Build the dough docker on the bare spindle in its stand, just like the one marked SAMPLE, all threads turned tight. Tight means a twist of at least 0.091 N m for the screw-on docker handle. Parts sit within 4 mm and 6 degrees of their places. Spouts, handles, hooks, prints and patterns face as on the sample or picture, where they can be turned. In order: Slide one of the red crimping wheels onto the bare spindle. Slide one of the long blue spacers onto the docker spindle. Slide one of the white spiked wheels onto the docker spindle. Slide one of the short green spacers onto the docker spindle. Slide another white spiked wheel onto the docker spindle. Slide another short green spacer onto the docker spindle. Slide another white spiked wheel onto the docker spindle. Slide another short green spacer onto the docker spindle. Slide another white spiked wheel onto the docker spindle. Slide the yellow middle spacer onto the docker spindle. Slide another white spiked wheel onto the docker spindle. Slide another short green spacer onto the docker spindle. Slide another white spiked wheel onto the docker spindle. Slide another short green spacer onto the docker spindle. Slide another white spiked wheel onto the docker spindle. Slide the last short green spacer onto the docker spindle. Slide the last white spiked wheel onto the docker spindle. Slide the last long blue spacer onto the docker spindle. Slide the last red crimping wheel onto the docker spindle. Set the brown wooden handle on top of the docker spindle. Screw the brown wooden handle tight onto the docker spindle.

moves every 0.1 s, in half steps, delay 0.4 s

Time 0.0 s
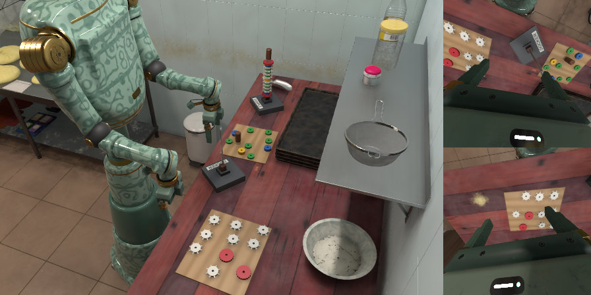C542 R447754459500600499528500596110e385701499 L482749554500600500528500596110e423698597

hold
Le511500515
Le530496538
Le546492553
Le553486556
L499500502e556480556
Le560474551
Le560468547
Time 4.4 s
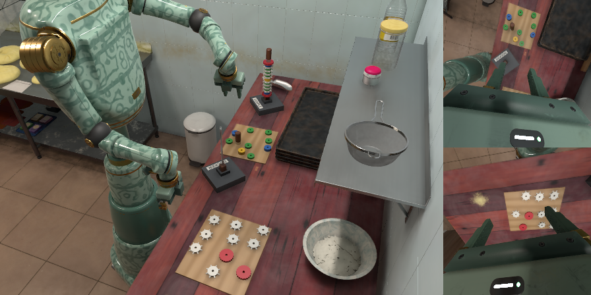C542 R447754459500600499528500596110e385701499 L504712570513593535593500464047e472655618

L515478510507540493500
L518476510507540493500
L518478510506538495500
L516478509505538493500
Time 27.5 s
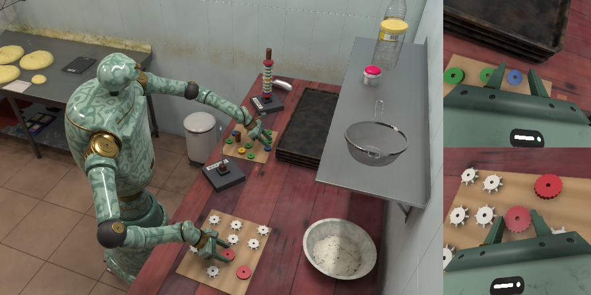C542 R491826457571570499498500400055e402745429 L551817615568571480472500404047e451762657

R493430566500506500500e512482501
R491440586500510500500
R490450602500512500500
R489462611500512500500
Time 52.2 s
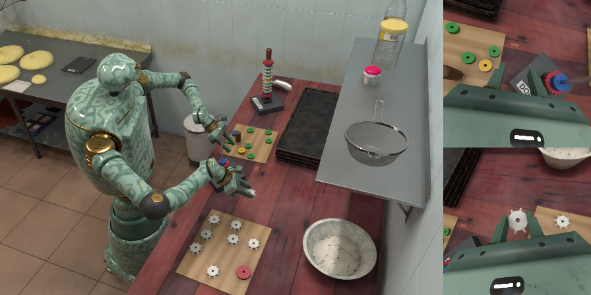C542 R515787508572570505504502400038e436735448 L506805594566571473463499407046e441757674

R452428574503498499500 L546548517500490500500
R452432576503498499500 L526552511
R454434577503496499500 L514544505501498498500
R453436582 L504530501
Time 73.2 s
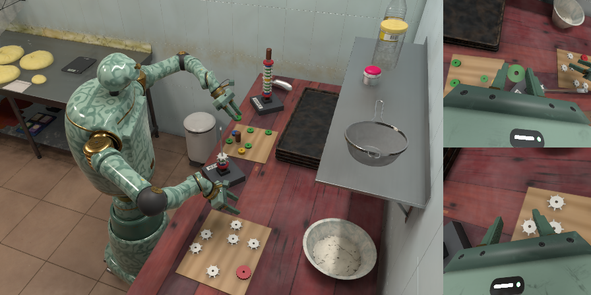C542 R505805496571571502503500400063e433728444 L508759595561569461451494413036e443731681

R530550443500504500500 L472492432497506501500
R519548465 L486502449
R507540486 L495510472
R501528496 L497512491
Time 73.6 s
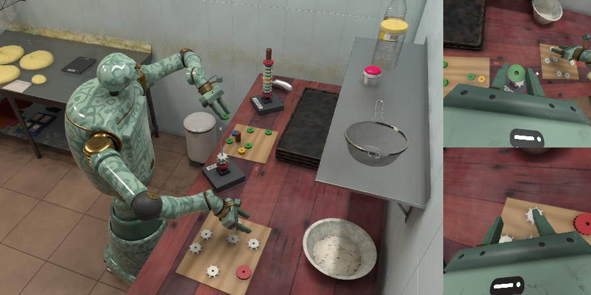C542 R515813475571571500499500400063e430732442 L493746578556569454442493419036e452724672

R498514499
L499502502
hold
hold
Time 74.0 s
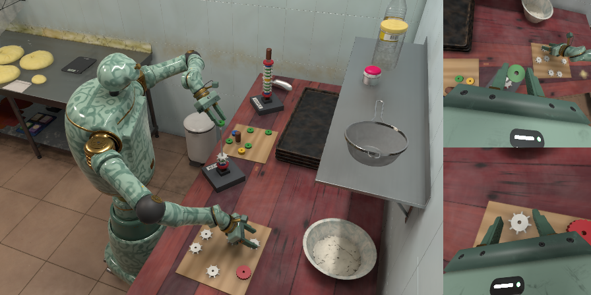C542 R519822468571571499498500400063e432736444 L490747569555568452440492420036e456724666

hold
L499500502
R501502503 L500504500
R501506503 L500508500
R501510503 L500510500
R499510502 L499512502
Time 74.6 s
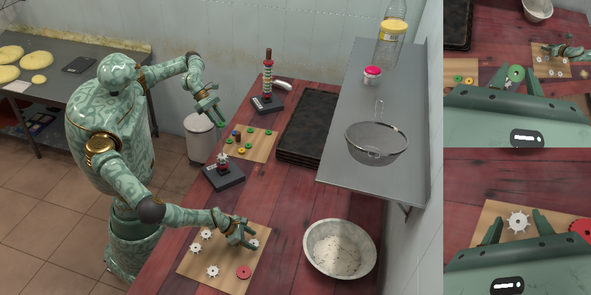C542 R519824468571571499498500400063e432738444 L490748569555568452440492420036e456725666

R498512499 L499512502
R498512499 L499512502
L499510502
L499510502
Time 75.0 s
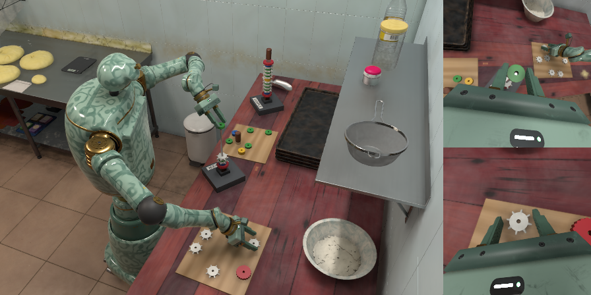C542 R519825469571571499498500400063e432739445 L491750569555568452440492420036e456726666

L499510502
L499512502
L499508502
hold
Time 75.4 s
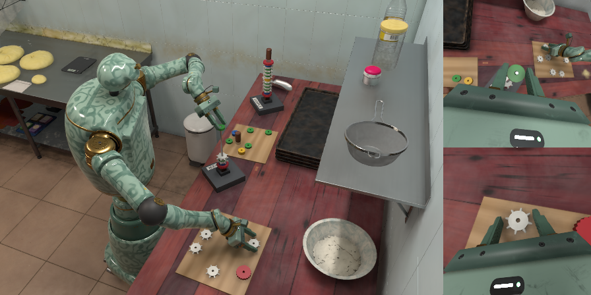C542 R519827469571571499498500400063e432741445 L491752569555568452440492420036e456728667

hold
R500500500500500500472 L498512499506500499500
L498526496509502497500
L498550496511502498500
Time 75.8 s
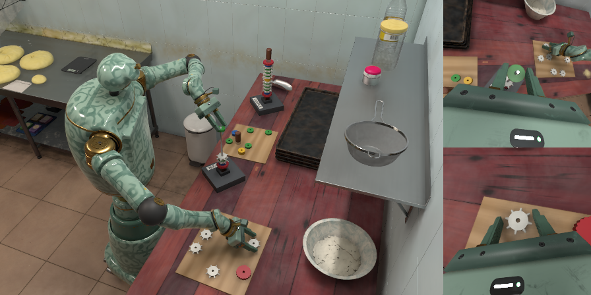C542 R519827469571571499498500400063e432741445 L491754570555568452440492420036e455729667

L497568498509500497500
L496588499
R497498501500500500496 L496596499
L497596501
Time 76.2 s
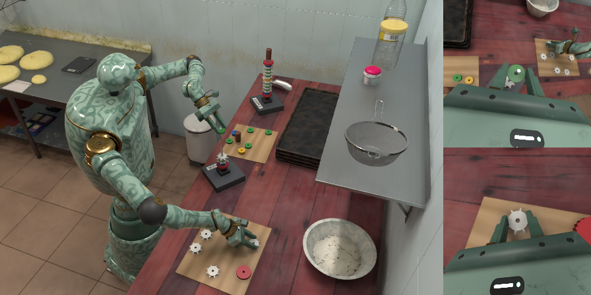C542 R519827469571571499498500400038e432741445 L491758569556570455440496420036e456730666

R500498500 L497588501
L497572501
L497554501
L497534501
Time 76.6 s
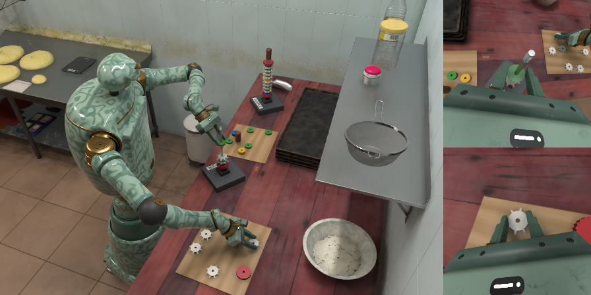C542 R519827469571571498498500400038e432741445 L491779569557571457440500420036e455743665

L499520502
L499508502
L499502502502500501511
hold
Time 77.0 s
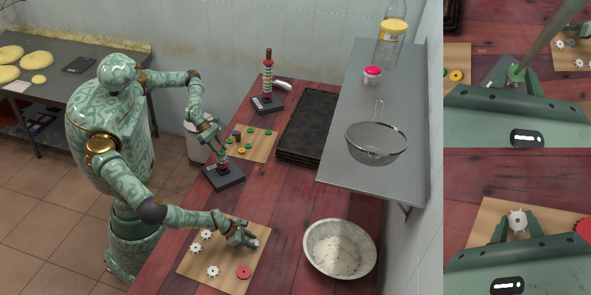C542 R519827469571571499498500400038e432741445 L490791569557570457440500420036e453750664

L498498499500500500500
hold
hold
hold
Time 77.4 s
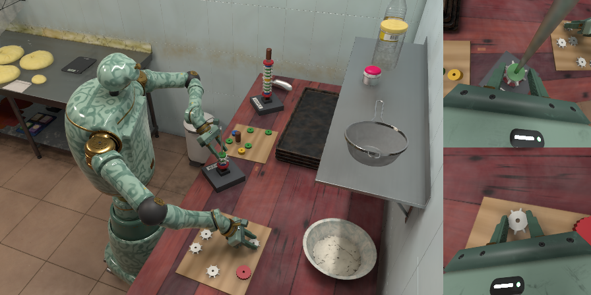C542 R519827469571571499498500400038e432741445 L490792569556571458440500420047e452751664

R499480502 L493490507
R497460505 L484480516500502500500
R493432514 L474476533500504500500
R488416528 L473484549500506500500
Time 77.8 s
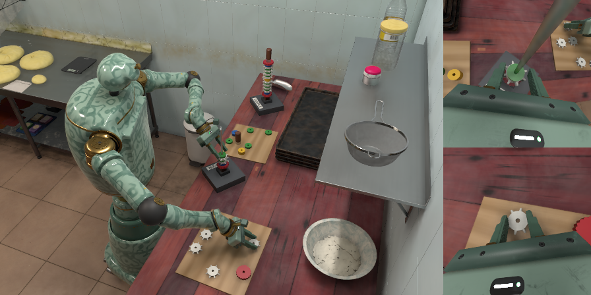C542 R519827469571571499498500400038e432741445 L490792569556571457440500420047e452751664

R483408546501498498500 L484500565500506500500
R476410563e487462486 L499518572500506500500
R472414576503496499500e491470492 L513526577500500500500
R469420580e502468501 L521526578500494500500
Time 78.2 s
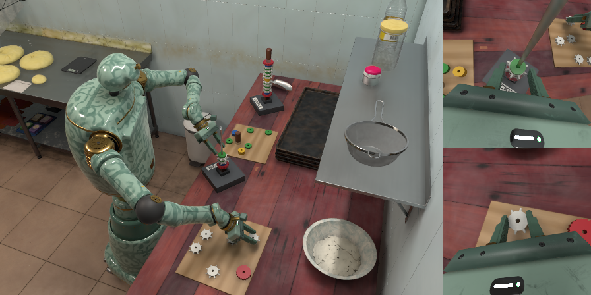C542 R518817471571571499498500400038e431735443 L487789574556571456438500421047e450748668

R468424585503496499500e510466510 L525526580500490500500
R467426587e517466517 L525526580500490500500
R467428589501496498500e525464524 L523524579500488500500
R467428587501496498500 L520524580500486500500
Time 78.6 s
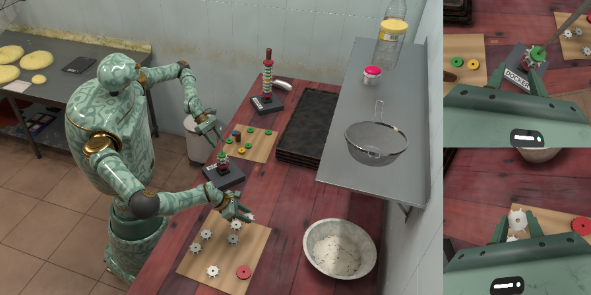C542 R513799484571570501500501400038e429726440 L487792589555571455437500422047e439745681

R467428587503496499500 L520526580500486500500
R466428588 L520524580502486501500
R466428588503496499500 L519526579502486501500
R466430588503496499500 L517532577500486500500
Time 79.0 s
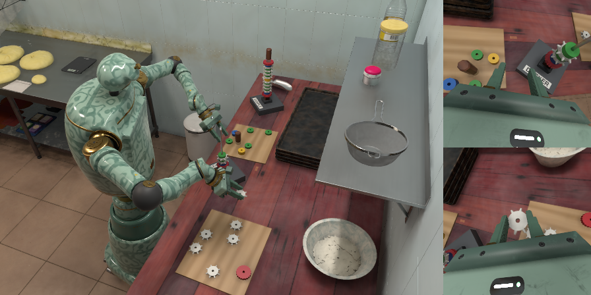C542 R506783504572570504503502400038e433717445 L493799607559571460445499417047e427741690

R466432588503496499500 L515544569500486500500
R466434591503496499500 L512550557501488498500
R465438593 L507552539
R466442595503496499500 L502546521500496500500
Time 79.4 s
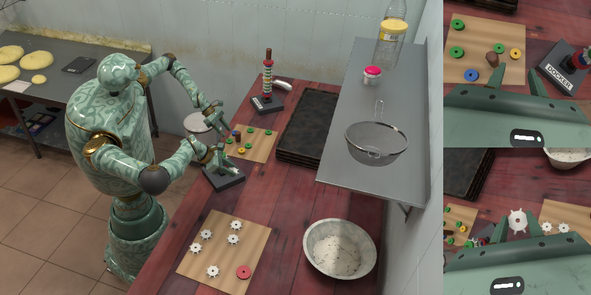C542 R500769520572569506505504400038e438710451 L497804622561571466452499412047e422739693

R468446599 L502534508
R471452602503496499500 L499522502
R483466598503496499500 L500510500
R496480590
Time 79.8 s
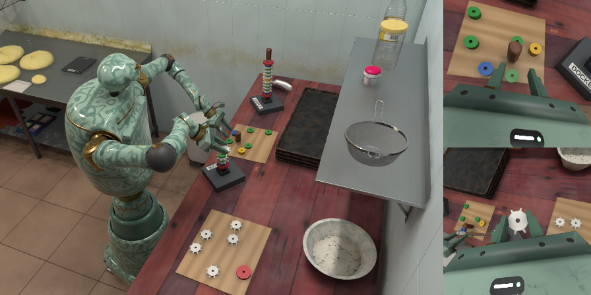C542 R493756539572569509507506400038e444699464 L499814632564571470458500409047e419740694

R507494571
R512504550
R509512526
R504512508
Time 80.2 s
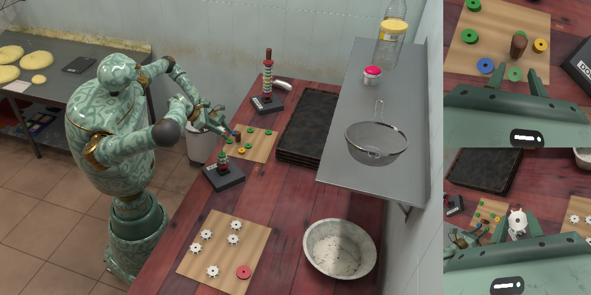C542 R489748559572568511509507401038e447689482 L500818633564571471459500409047e420743693

R500508500
hold
hold
hold
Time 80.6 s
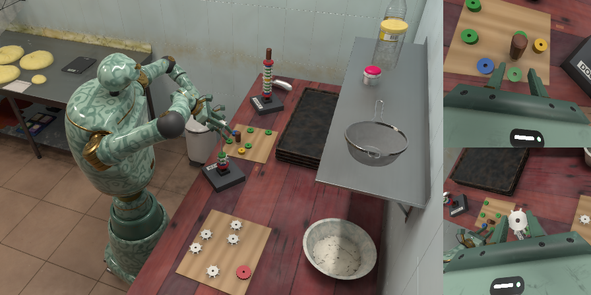C542 R491749569572568512510507401038e450690493 L500818633564571471459500409047e420743693

L500502500
L500506500
L500510500
L500510500
R497500501 L500510500
R497500501500498500500 L501512498
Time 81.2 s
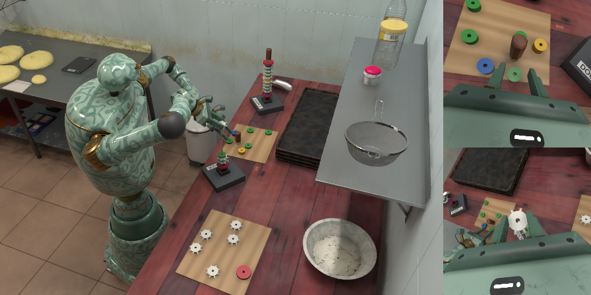C542 R491750568572568512510507401038e450691494 L500818633564571471459500409047e420743693

L501512498
L500512500
R498502499 L500510500
R498506499 L500510500
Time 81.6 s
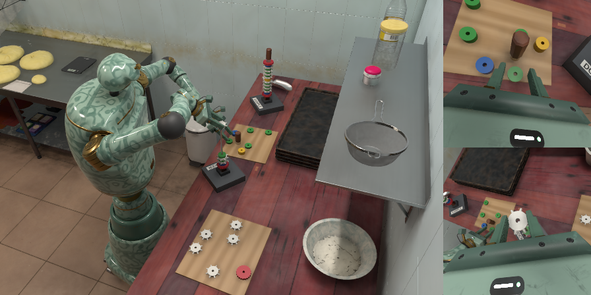C542 R491750569572568512510507401038e450691494 L500820633564571471459500409047e420744693

R498510499 L500510500
R498510499 L498512499
R498510499 L498510499
R499510497
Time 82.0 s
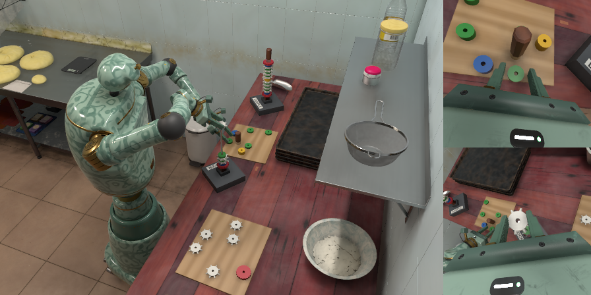C542 R491750568572568513511507401038e450691493 L500823633564571471459500409047e421746692

R498510496
R498510496
R497512498
R498512499
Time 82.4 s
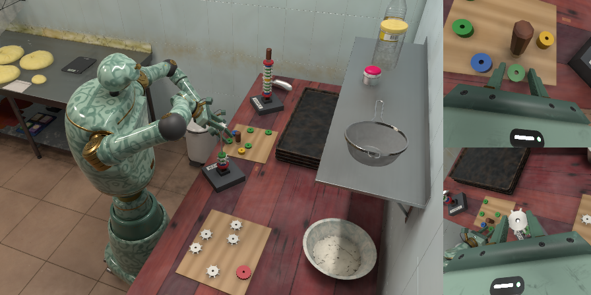C542 R491753568572568513511507401038e451692493 L500826633564571471459500409047e422747691

R500510500
hold
hold
R497502501 L499498502500500500483
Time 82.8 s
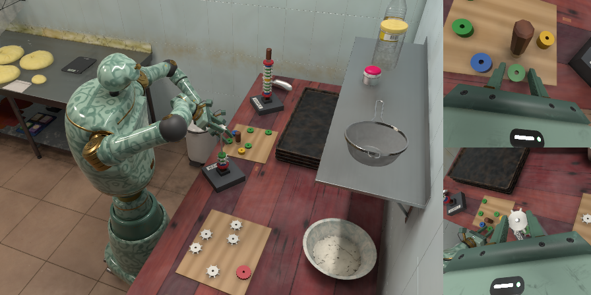C542 R491755568572568513511507401038e451693493 L500826633564571471459500409047e422747691

R499510502497500501500
R499524502492500502500
R501544503489500502500
R499564504491500503500
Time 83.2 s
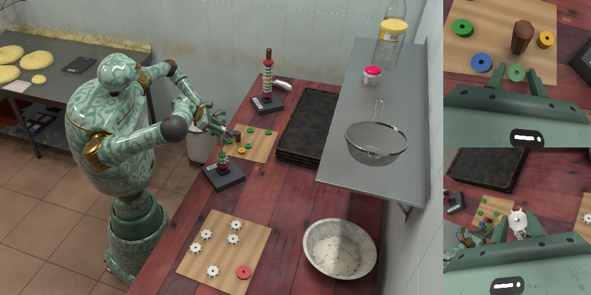C542 R491756568572568513511507401038e452694494 L500825633564571471459500409046e421747691

R499582502493500503500
R498590499
R498588499500500500500
R497582501
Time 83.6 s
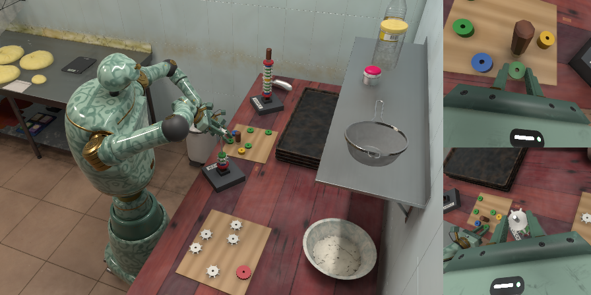C542 R491761568571570509511503401038e453696497 L500825633564571471459500409033e421747691

R497568501
R497552501
R498532499
R498516499
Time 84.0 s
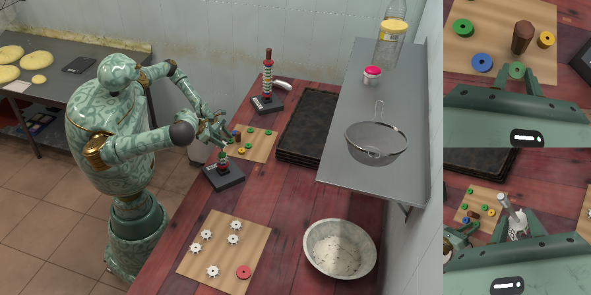C542 R491779568570571507510500401038e457707501 L500825633564571471459500409033e421747691

R498508499
R500510500501500503526
hold
R501506498500500500500
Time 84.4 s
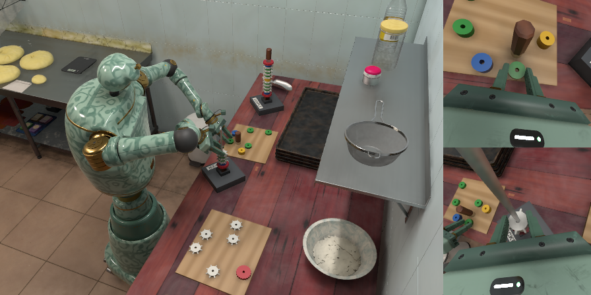C542 R491790568571570507510500401038e458715503 L500825633564571471459500409033e421747691

R500498500
hold
hold
hold
